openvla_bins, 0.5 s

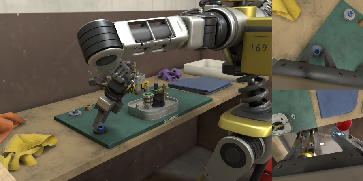R 366 -276 1213, 3 96 28, 72 -22 66, 110. L -133 115 940, -43 79 44, 39 -27 88, 40. Base. Camera 1228, -3 -96 -28

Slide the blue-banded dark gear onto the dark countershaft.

128 128 128 128 128 128 255 128 135 130 128 128 128 92 128 128 128
